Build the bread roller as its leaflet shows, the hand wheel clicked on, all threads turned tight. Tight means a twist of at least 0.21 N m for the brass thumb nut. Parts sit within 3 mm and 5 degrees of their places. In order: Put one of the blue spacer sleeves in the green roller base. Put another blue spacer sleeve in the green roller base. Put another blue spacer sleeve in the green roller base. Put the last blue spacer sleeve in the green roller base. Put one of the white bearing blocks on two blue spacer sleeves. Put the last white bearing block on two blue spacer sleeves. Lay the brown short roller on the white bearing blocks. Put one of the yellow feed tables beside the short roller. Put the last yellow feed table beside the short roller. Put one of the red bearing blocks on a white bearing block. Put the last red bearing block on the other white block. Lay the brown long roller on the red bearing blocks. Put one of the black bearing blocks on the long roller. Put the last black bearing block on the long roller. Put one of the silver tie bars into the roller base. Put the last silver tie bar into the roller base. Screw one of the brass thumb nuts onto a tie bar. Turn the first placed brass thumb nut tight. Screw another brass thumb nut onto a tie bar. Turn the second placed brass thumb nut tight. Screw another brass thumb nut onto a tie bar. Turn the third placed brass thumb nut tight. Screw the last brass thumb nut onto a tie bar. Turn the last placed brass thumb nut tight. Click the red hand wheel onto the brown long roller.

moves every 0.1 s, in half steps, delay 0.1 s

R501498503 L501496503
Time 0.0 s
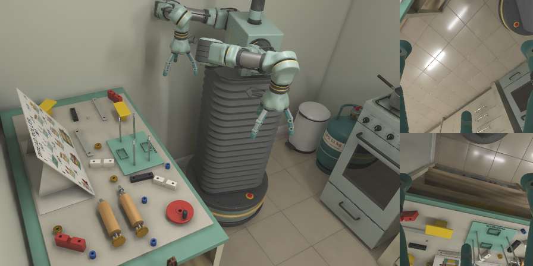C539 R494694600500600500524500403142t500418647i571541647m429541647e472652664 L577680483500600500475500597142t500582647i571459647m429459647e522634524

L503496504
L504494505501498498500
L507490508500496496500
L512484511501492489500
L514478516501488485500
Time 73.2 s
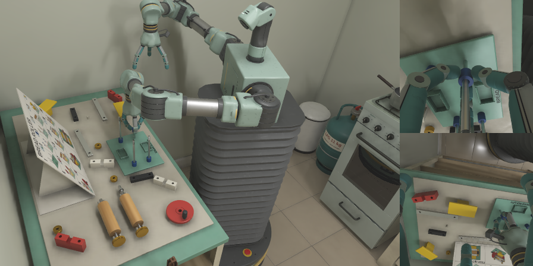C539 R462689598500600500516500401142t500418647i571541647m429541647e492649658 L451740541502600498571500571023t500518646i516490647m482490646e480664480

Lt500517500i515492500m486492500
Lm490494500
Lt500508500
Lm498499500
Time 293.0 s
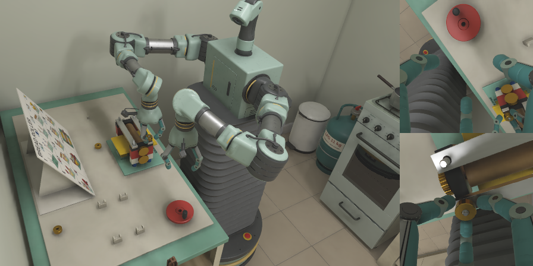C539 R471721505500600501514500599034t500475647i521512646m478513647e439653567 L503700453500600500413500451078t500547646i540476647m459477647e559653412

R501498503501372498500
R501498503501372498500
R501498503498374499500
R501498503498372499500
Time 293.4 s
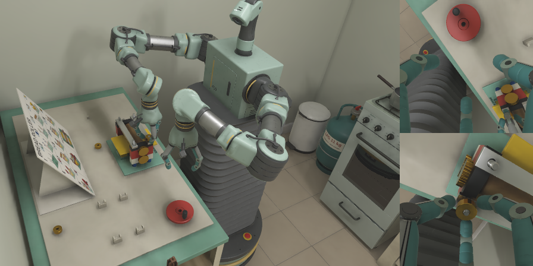C539 R471721505500600501440499580034t500475647i521512646m478513647e439648566 L503700453500600500413500451078t500547646i540476647m459477647e559653412

R501498503498372499500
R501496503500372500500
R501498503500380500500
R501498503500416500500
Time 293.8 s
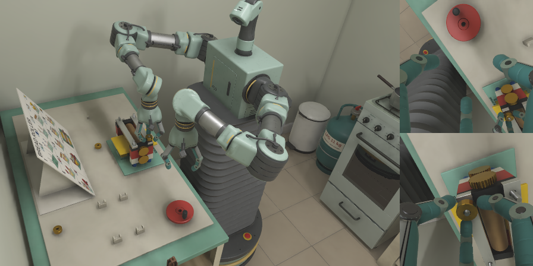C539 R471721505500600500400500504034t500475647i521512646m478513647e441643566 L503700453500600500413500451078t500547646i540476647m459477647e559653412

R501498503
R501496503500488500500
hold
hold
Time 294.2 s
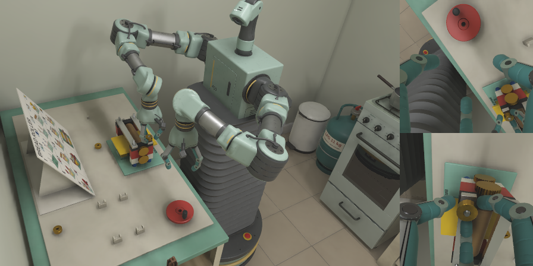C539 R471721505500600500401500486034t500475647i521512646m478513647e441642566 L503700453500600500413500451078t500547646i540476647m459477647e559653412

R501498503500504500500t500505500i497498501m505497500
R501498503500512500500t500506500
R501498503500530500500t500506499i496498500m505497499e493518501
R501498503500552500500t500506500i495497500m505497500
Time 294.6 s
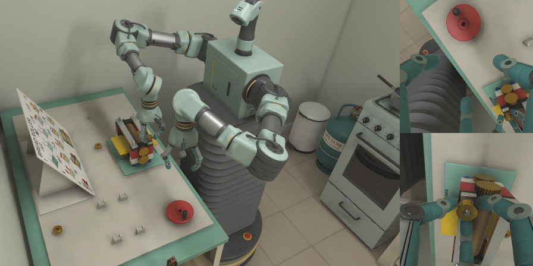C539 R471721505500600500400500493025t500480647i519511647m482510647e441643566 L503700453500600500413500451078t500547646i540476647m459477647e559653412

R501498503500582500500t500501500i497499500m505497500
R501500503499606502500t500502498i496499498m503498498
R501500503499620502500t500507496i491497495m508495495
R501498503500626500500t500511495i486494493m512492493
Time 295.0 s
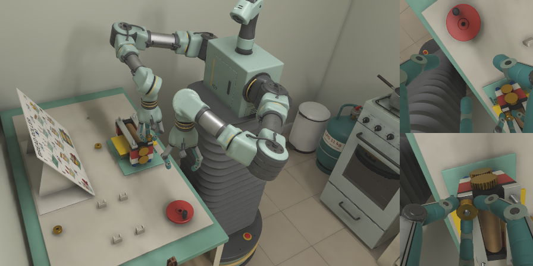C539 R471721505500600500409500541023t500480647i518509647m484510647e439647566 L503700453500600500413500451078t500547646i540476647m459477647e559653412

R500498504500628500500t500512495i485494492m513491492
R500496504500628500500i485494493
R502496505499626502500
R502496505499626502500
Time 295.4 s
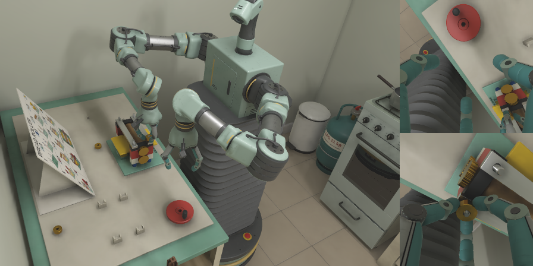C539 R471721505500600500464500593021t500482646i517508646m484509646e438652567 L503700452500600500413500451078t500547646i540476647m459477647e559653412

R502496505500628500500i486495493
R503496504500628500500
R501496503500628500500t500511495i485497493m512491493
R503496504500628500500
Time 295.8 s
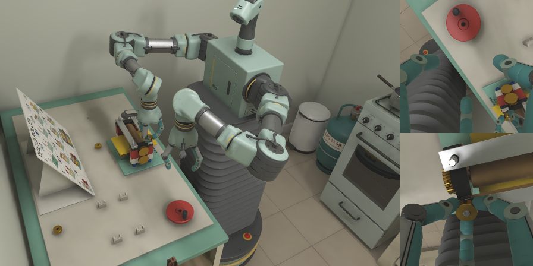C539 R471721505500600500541500591021t500482646i518507646m485510646e438657567 L503700452500600500413500451078t500547646i540476647m459477647e559653412

R502496505500628500500
R502496505500622500500i484498493m511489493
R503496504500598500500i483500493m510487493
R501498503500470500500i482502494m509485493
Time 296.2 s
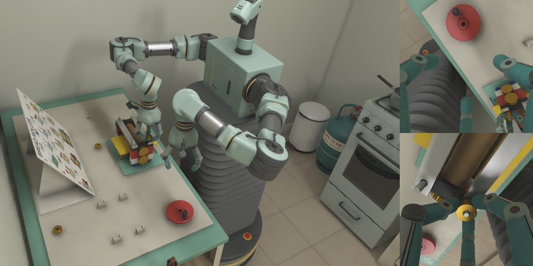C539 R470721505500600500593500538021t500482646i518505646m486512646e438663567 L503700452500600500413500451078t500547646i540476647m459477647e559653412

hold
Ri485498494m507484493
Ri489494495m510486493
R502498501
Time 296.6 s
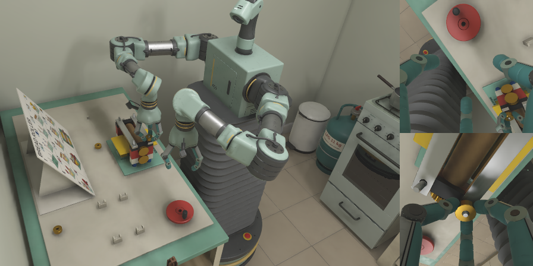C539 R470721506500600500582500557021t500481646i513512645m483509646e438660567 L503700453500600500413500451078t500547646i540476647m459477647e559653412

R502498501500506500500t500515493i487489492m517485489
R502498501500518500500t500520490i482486488m523483484
R502498501500528500500t500521488i480485486m524482482
R502496501500536500500i480485486
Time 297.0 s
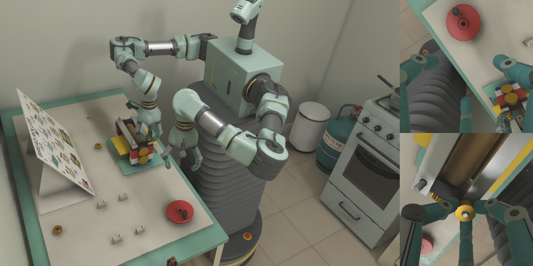C539 R471721505500600500587499550020t500481646i513510645m485510646e438661567 L503700453500600500413500451078t500547646i540476647m459477647e559653412

R502496501499538502500m522480483
R501496503500538500500
R499496502500538500500
R498496504500538500500t500522489i477488485m518478484
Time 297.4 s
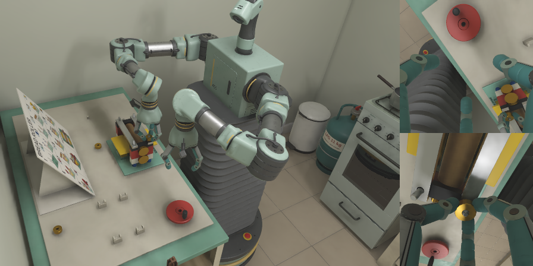C539 R471721505500600500595500532020t500481646i516508646m487511645e438663567 L503700452500600500413500451078t500547646i540476647m459477647e559653412

R498496504500536500500
R500496504500528500500
R498496504500520500500i475490486m516476485
R498496504500514500500
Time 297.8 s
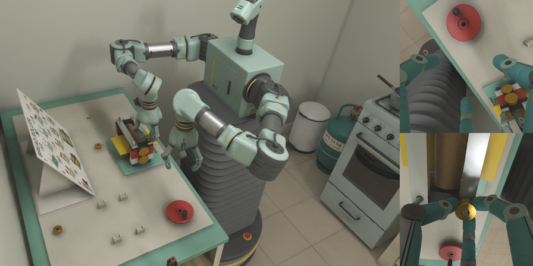C539 R471721505500600500599500512020t500481646i517507646m488512645e438664567 L503700452500600500413500451078t500547646i540476647m459477647e559653412

R500496504500514500500i475491486m515475484
R500496504500514500500
R500496504500514500500
R499498506500514500500m515474484
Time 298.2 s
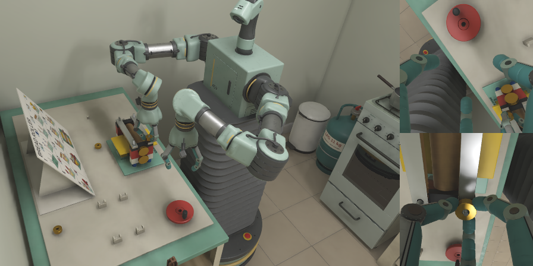C539 R471721505500600501600500505020t500481646i517507646m488511645e438665567 L503700452500600500413500451078t500547646i540476647m459477647e559653412

R501498503500498500500
Ri475492486m514473483
hold
hold
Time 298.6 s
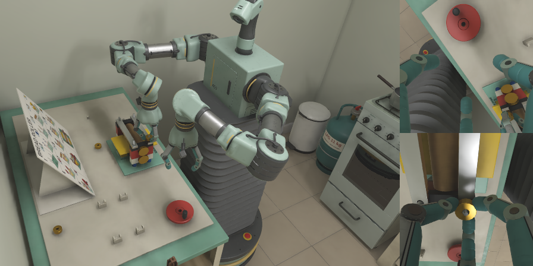C539 R471721505500600501600500506020t500481646i516508646m488511645e438664567 L503700453500600500413500451078t500547646i540476647m459477647e559653412

Ri476492487m514473484
Rt501518491i481493490m513478487
Rt500507497i492497497m506492496
Rt500499500i501500500m499500500
Rt500498500i501501500m498501500
Rt500497500i502502500m497501500
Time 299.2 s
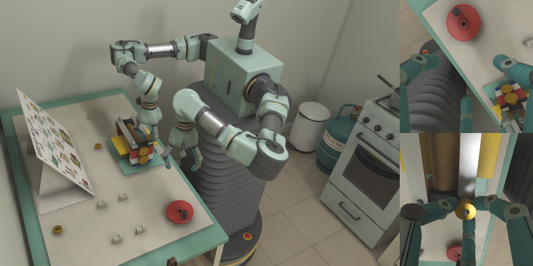C539 R471721505500600501600500506024t500479647i518508646m487513646e438664567 L503700453500600500413500451078t500547646i540476647m459477647e559653412

Rt500496500i503502500m496501500
Rt500494500i506505500m491502500
Ri505504500m491501500
Ri503503500m494501501
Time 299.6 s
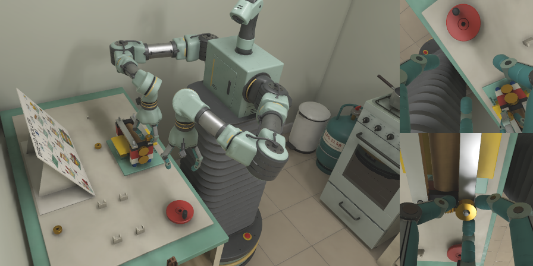C539 R471721505500600501600500505034t500473647i522512646m481514646e438664567 L503700453500600500413500451078t500547646i540476647m459477647e559653412

Rm497500501
hold
hold
R501494503
R500474504
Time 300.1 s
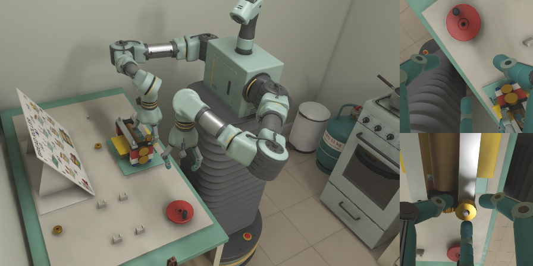C539 R471721505500600501600500505040t500472647i524513646m476514647e438664567 L503700453500600500413500451078t500547646i540476647m459477647e559653412

R495452504
R463444515500494500500
R425450527500486500500
R392462539498478499500
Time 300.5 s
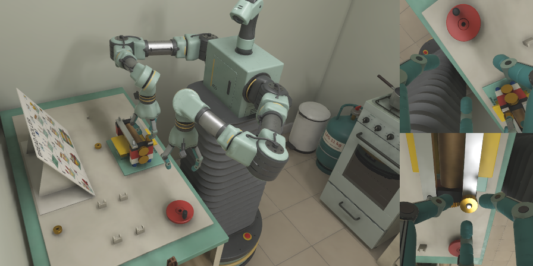C539 R465713507500600501600500509040t500472647i524513646m476514647e437658571 L503700452500600500413500451078t500547646i540476647m459477647e559653412

R378472545498476499500
R373486545500476500500
R374496543499476502500
R382524540499474502500
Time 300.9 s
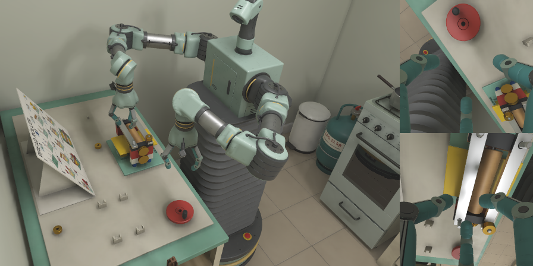C539 R443710514501600500597499524040t500472647i524513646m476514647e435653584 L503700453500600500413500451078t500547646i540476647m459477647e559653412

R390548538499472502500
R402576533500474500500
R412590531500474500500
R423598528499476502500
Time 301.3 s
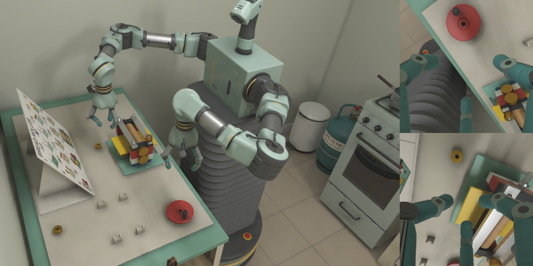C539 R424722519501600500592499539040t500472647i524513646m476514647e434658589 L503700453500600500413500451078t500547646i540476647m459477647e559653412

R433596526499478502500
R454584519499486502500
R477566510
R495538502
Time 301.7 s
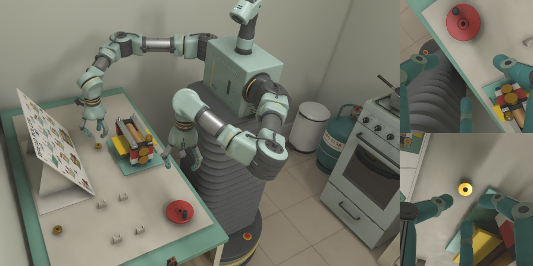C539 R414738523501600500588499548040t500472647i524513646m476514647e434667590 L503700453500600500413500451078t500547646i540476647m459477647e559653412

R502516501
hold
hold
hold
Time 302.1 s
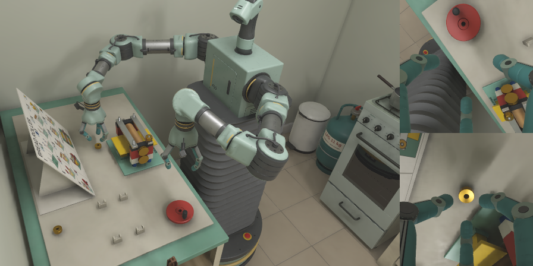C539 R414740523500600500588500548040t500472647i524513646m476514647e434669590 L503700453500600500413500451078t500547646i540476647m459477647e559653412

hold
hold
hold
R503496499
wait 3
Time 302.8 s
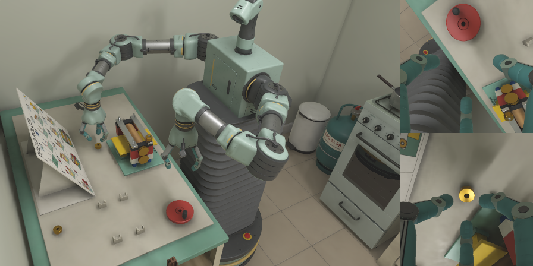C539 R414740522501600500588500548040t500472647i524513646m476514647e434669590 L503700453500600500413500451078t500547646i540476647m459477647e559653412

R502514501500498500500
R504532502499498502500
R504550502
R504552502499498502500
R504546502
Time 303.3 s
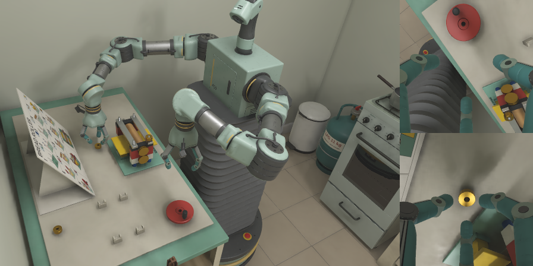C539 R414747522500600500587500549040t500472647i524513646m476514647e434673589 L503700453500600500413500451078t500547646i540476647m459477647e559653412

R502536501
R502520501
hold
hold
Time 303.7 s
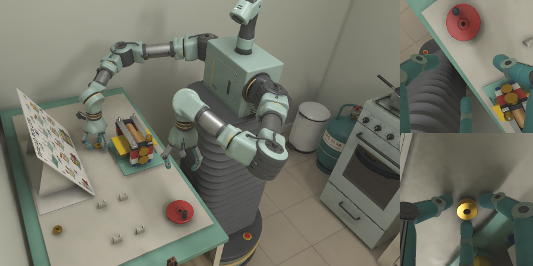C539 R414752522500600500587500550040t500472647i524513646m476514647e435676588 L503700453500600500413500451078t500547646i540476647m459477647e559653412

hold
Rt500505500i496498500m504497500
hold
Rt500505500i496498500m505497500
Rt500505500i496498500m505497500
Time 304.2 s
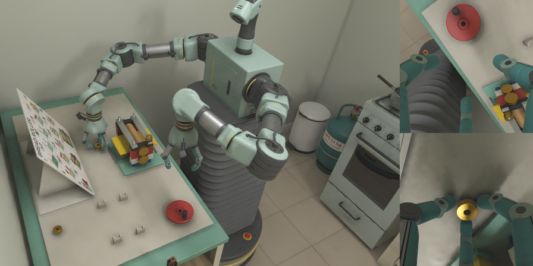C539 R414752522500600500587500550031t500477647i521512646m480512647e435676588 L503700453500600500413500451078t500547646i540476647m459477647e559653412

Rt500505500i496498500m505497500
Rt500505500i496498500m505497500
Rt500505500i500501500m501500500
Rt500503498i495497498m506497497
Rt500507496i489494495m511494494
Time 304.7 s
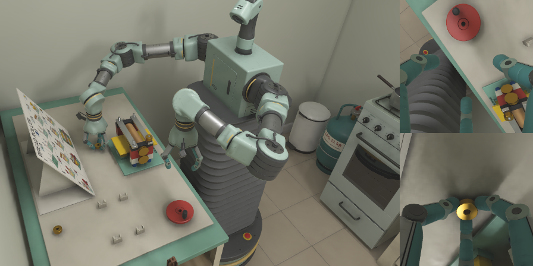C539 R414752522500600500587500550024t500482647i519511647m483510647e435676588 L503700453500600500413500451078t500547646i540476647m459477647e559653412

Rt500510495i485491492m515490492
Rm514491492
Rm513492493
hold
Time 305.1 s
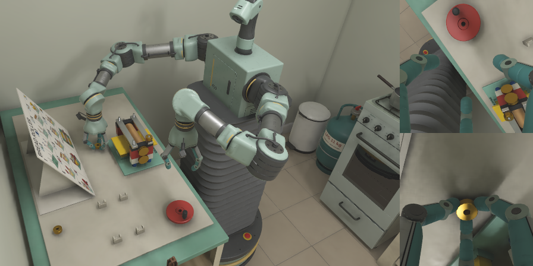C539 R414752522500600500587500550022t500482646i517510646m484509646e435676588 L503700453500600500413500451078t500547646i540476647m459477647e559653412

hold
R502476501
R502452501500496500500
R502428501500482500500
R501420503500462500500
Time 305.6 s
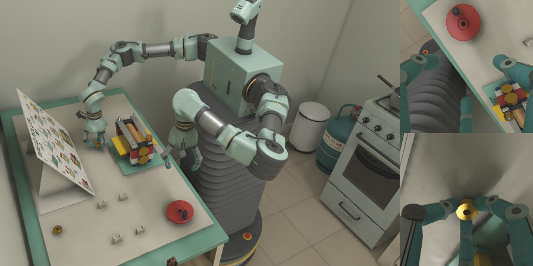C539 R414746522500600500585500553022t500482646i517510646m484509646e434672589 L503700453500600500413500451078t500547646i540476647m459477647e559653412

R501420503500440500500
R501424503500424500500
R501428503500416500500
R503430504500414500500
